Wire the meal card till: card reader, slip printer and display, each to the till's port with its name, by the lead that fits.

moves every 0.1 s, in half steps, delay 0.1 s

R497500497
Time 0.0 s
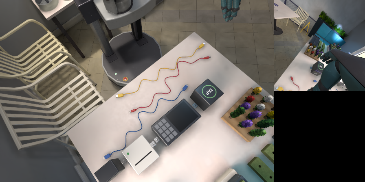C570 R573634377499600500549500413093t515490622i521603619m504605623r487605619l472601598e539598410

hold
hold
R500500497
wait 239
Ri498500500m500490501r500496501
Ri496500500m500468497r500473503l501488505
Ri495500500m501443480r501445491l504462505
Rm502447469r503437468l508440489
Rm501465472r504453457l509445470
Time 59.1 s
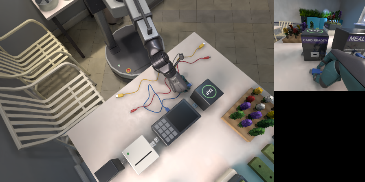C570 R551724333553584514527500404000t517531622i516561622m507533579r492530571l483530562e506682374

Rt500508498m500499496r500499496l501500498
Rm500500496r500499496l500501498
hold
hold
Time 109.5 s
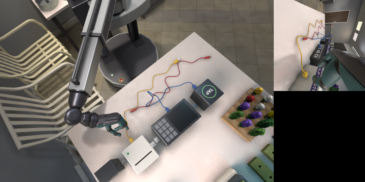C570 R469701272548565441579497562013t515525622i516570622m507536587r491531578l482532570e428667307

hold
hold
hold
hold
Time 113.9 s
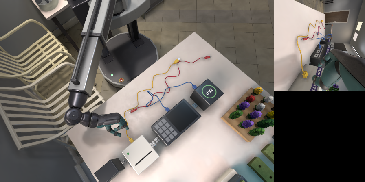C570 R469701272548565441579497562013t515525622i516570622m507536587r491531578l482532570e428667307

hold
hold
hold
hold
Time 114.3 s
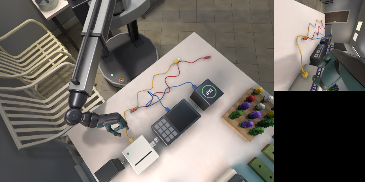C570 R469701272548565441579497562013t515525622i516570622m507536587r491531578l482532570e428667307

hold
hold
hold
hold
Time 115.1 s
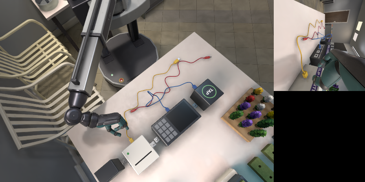C570 R469701272548565441579497562013t515525622i516570622m507536587r491531578l482532570e428667307

hold
R503498500504502499500t499498500i499502501
R507496502510506500500
R511492501516512497500t500498500
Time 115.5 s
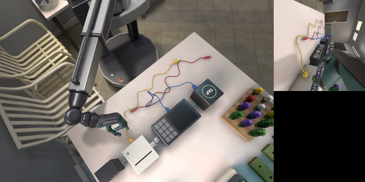C570 R469701273548566442579495561015t515524622i515572623m507536587r491531578l482532570e428667307

R512490503522516498500
R514490504524520498500
R517488505527522499500
R518486506529520497500
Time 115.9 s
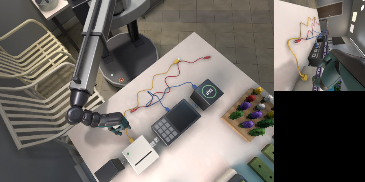C570 R472700274541575448587485548017t515523622i515572623m507536587r491531578l482532570e432664308

R516486507529520497500
R513488510527522499500
R514490512527522499500
R514488512527522496500
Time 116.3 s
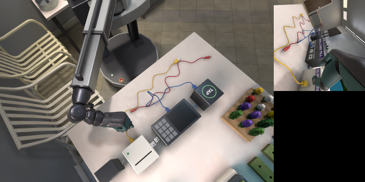C570 R475697276534585460593476529017t515523622i515572623m507536587r491531578l482532570e435660310

R514488512527522496500
R514488514527520499500
R513488516527520499500
R511490517529522497500
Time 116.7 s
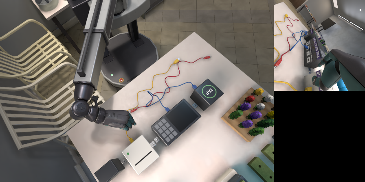C570 R477694280530591473595470507017t515523622i515572623m507536587r491531578l482532570e438657313

R512490518529522497500
R512488521529522497500
R512488521527522499500
R510490522527520499500
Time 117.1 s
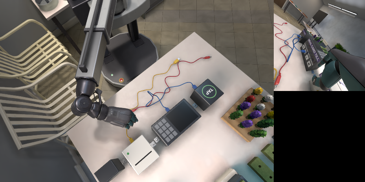C570 R480692285529595489594470484017t515523622i515572623m507536587r491531578l482532570e441655316

R510490525529520497500
R510490525529522497500
R511490527529522497500
R510490528527520499500
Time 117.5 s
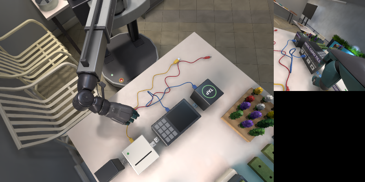C570 R482690291530595505589474462017t515523622i515572623m507536587r491531578l482532570e443652321

R508490529527520499500
R508490532529522497500
R508492532529522497500
R506492533529522497500
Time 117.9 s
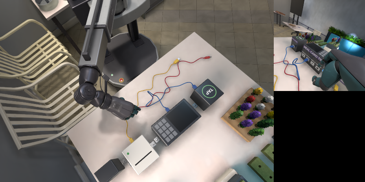C570 R484687299533592521581484443017t515523622i515572623m507536587r491531578l482532570e444650327

R508492535527520499500
R506492533524518498500
R504494527522516498500
R504496517514510499500
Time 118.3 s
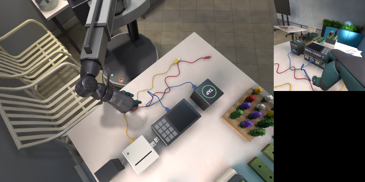C570 R485686307539586533571495429017t515523622i515572623m507536587r491531578l482532570e445649333

R504496512510506500500
R502498506
hold
R500500497500500500500
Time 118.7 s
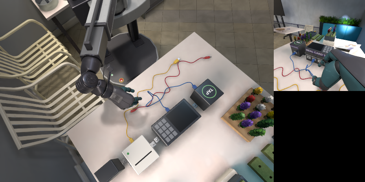C570 R486685310540584537567500426017t515523622i515572623m507536587r491531578l482532570e445649334

hold
R500500500
B500501500
B497506500
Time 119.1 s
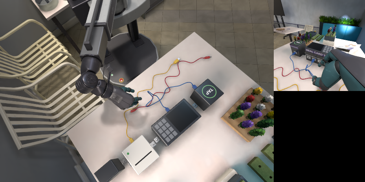C570 R486685310540584536567500426017t515523622i515572623m507536587r491531578l482532570e446649334

B494514500
B490523500
B486531500
B483539500
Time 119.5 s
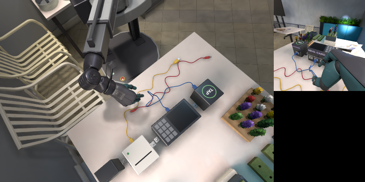C570 R491685316540584537567500426017t515523622i515572623m507536587r491531578l482532570e452649343

B481544500
R503500500 B479548501
B478551501
B478552500
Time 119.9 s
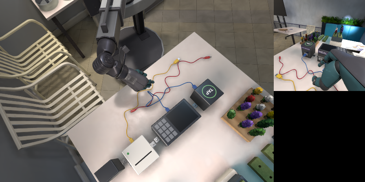C570 R504685334540584537567500426017t515523622i515572623m507536587r491531578l482532570e466649361

B478551500
B479550500
B480546500
B482541500
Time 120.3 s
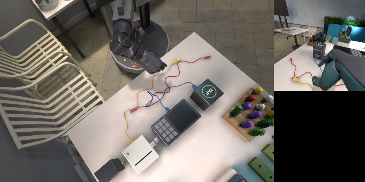C570 R520685354540584536567500426017t515523622i515572623m507536587r491531578l482532570e481649380

B485535500
B488527500
B492519500
B496510500
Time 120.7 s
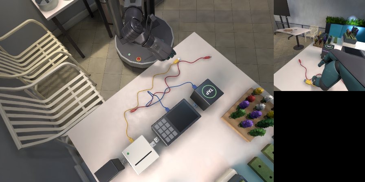C570 R529685366540584536567500426017t515523622i515572623m507536587r491531578l482532570e489649391

hold
hold
hold
hold
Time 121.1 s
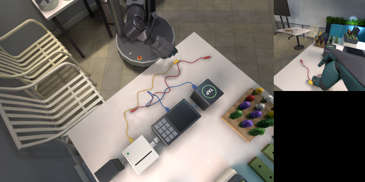C570 R530685367540584537567500426017t515523622i515572623m507536587r491531578l482532570e489649392

hold
hold
hold
hold
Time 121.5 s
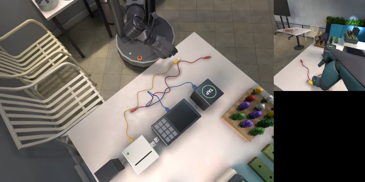C570 R530685367540584537567500426017t515523622i515572623m507536587r491531578l482532570e489649392

hold
hold
R502504499
R502520499
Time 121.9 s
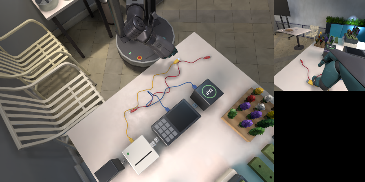C570 R530685367540584537567500426017t515523622i515572623m507536587r491531578l482532570e489649392

R499538498
R499560498
R502578499
R502582499
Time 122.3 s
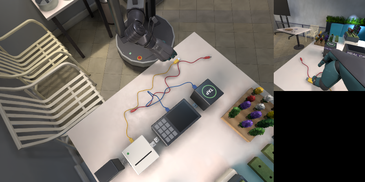C570 R530695367540584537568500426017t515523622i515572623m507536587r491531578l482532570e489660392

R502576499
R499560498
R500542500
R500522500
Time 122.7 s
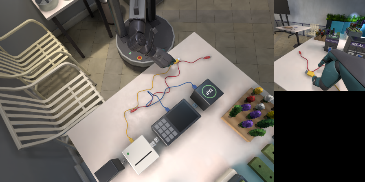C570 R530711367541584537568500426017t515523622i515572623m507536587r491531578l482532570e489671392

hold
hold
R502500499
hold
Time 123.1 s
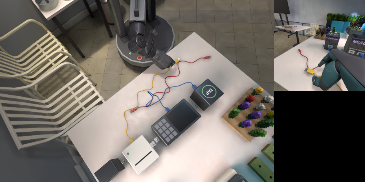C570 R530712367540584537567500426017t515523622i515572623m507536587r491531578l482532570e489672392

hold
hold
hold
hold
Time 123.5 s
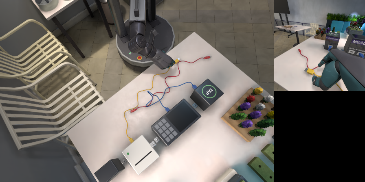C570 R530712367540584537567500426017t515523622i515572623m507536587r491531578l482532570e490672392

R510512500500502500500t500504500i500495500
R518524501t500505499i501492499m500500499
R520534502500502500500t500509498i501488499m500499497r501499497l501500498
R517540502500504500500t500501500i500499500m499500500r500500499l501500500
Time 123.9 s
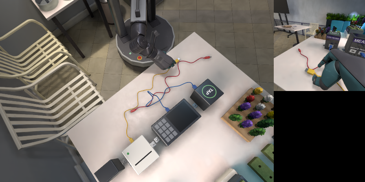C570 R533716368541584536567500426010t515526622i515567623m507536587r491531578l482532570e492676393

R510538500t500503500i500498500m500499500r500500499
R504530499t500498501i500505501m500500502r500500501
R508518504i500503500
R512510508
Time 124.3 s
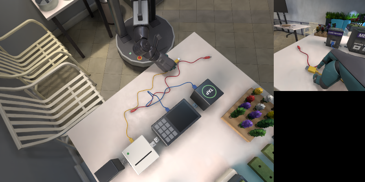C570 R535723368541584536566500424007t515529622i516566623m506536587r491531578l482532570e494681394

R513504510
R513504510t499498500
R511504507
hold
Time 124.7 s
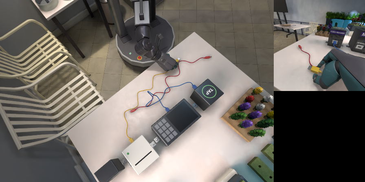C570 R537724370541584536566500425008t516529621i515567623m506536587r491531579l482532570e496682396

Rt498497501
Ri499501500
Rt498497501
Rt498496501
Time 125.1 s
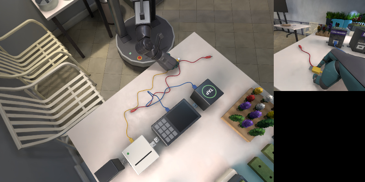C570 R537724370541584536566500425008t516529621i515567622m506536587r491531579l482532570e496682396

hold
hold
R500504500i499504500
Rt499502501i500500501
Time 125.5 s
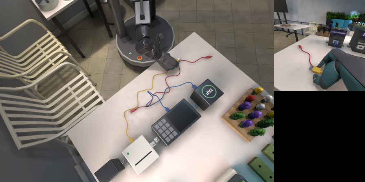C570 R537724370541584536566500425008t516529621i515567622m506536587r491531579l482532570e496682396

Rt499503501
hold
Rt499504500i500496500
Rt499505500i501495499
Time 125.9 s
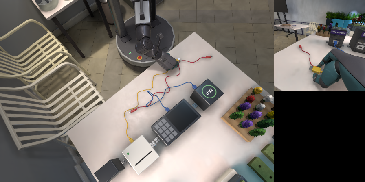C570 R537724371541584536566500425006t516531622i515567623m506536587r491531579l482532570e496682396

Ri501495499
Rt498505500
Rt498502499i499502500r500500499
Rt499508496i501495499m500499497r500499497l500500499
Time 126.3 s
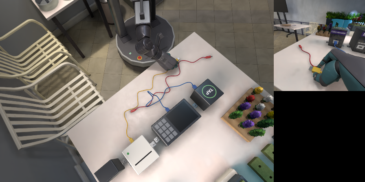C570 R537724371541584536566500425001t517534623i516564622m506536587r491531579l482532570e496682396

Rt500514494i502488497m500498496r500499496l501499497
Rt500515494i503484496m500498496r500499496l502499496
Rm500498496r500499496l502500496
Ri502485496m500498496r500499496l502500496
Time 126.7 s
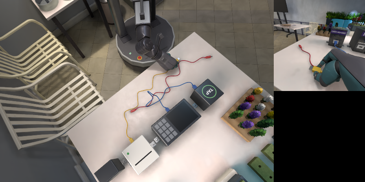C570 R537724371541584536566500425000t517536621i516563622m507534583r492530575l483531567e496682396

Rm500498496r500499496l501499496
Rm500499496r500499496l501499496
Rm500499496r500499496l501499496
Rm500499496r500499496
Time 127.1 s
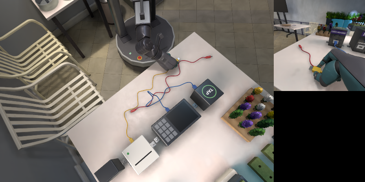C570 R537724371541584536566500425000t517536621i516563622m507532579r492529571l484530561e496682396

Rm500499496r500499496l500500498
Rm500499496r500499496
hold
Rm500500497r500500497l500501499
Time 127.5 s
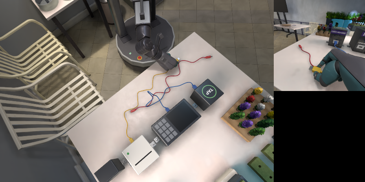C570 R537724371541584536566500424000t517536621i516563622m507531574r492528567l483530558e496682396

hold
hold
Rt500513495m500501498r500501498
hold
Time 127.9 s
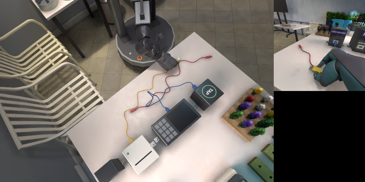C570 R537724371541584536566500424000t517536621i516563622m507532572r492528566l483531557e496682396

hold
R502484499r500500497
R500466497t501517493i503481494
R496448495500502500500t500512496i501487497m500500499l501500500
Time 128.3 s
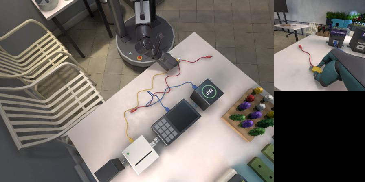C570 R537721370541584535565500424000t517536621i516563622m507532570r492529565l483531557e496679396

R491438489500508500500t500506498i501493499
R483438473500518500500
R473446457502528499500i501492498
R466458451502534499500t501508497i501491498l500500501
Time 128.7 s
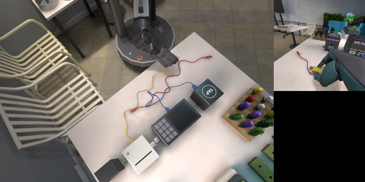C570 R534708366544584531558500418000t516535621i516563622m507532569r492528564l483531556e493668396

R464470449500536500500t501510496i501489497
R466476448500536500500t501513495i502486496
R466478448500536500500t501515494i502484496
R466476448498536501500t502517493i503482495
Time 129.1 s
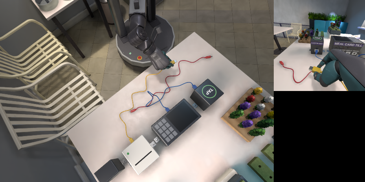C570 R527701354551584519533501406000t517536621i516562622m507532569r492528564l483531556e489662394

R466474451498536501500t502519491i503480493
R466476451499536498500
R467478449499536498500t502523491i504477492
R467476449500536500500
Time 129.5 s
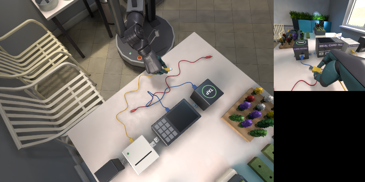C570 R519696343555583504507500400000t517536621i516562622m507532569r492528564l483531556e488658392

R467474449498538501500
R467476447498538501500
R469478448500536500500
R469476448500536500500
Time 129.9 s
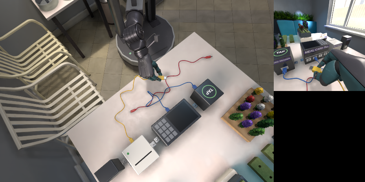C570 R511690331554584488478500402000t517537622i516563622m507532569r492528564l483531556e488653388

R469476448498536501500
R469484448500536503500
R469494445501536502500
R471510441500536500500
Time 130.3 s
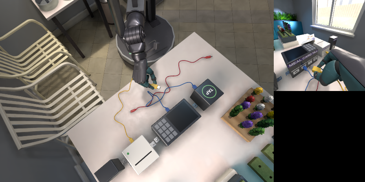C570 R504686319548584474453500412000t517537622i516563622m507532569r492528564l483531556e491649381

R474528439500536500500
R477552439500532500500
R481570444500528503500
R486580447500524503500
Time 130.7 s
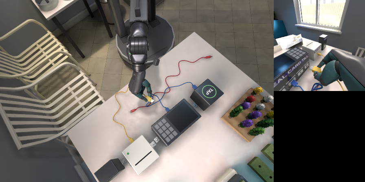C570 R497694305541584463432501426000t517537622i516563622m507532569r492528564l483531556e494658369

R492582452500520500500
R500574459500514500500
R506562467501510502500
R508548475
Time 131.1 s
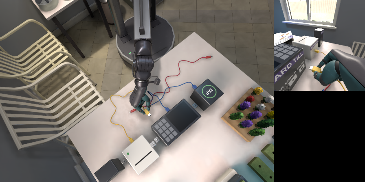C570 R496710295535584458423500436000t517537622i516563622m507532569r492528564l483531556e498671360

R510530484t501515494i502482495
R508514494t501509497i502489497
R503504497
hold
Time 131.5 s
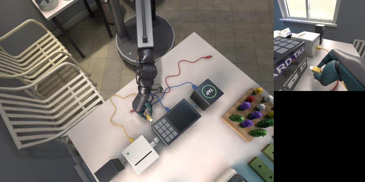C570 R497716292534584458422500437000t517536622i516563622m507532569r492528564l483531556e499675358

hold
hold
hold
R501498502
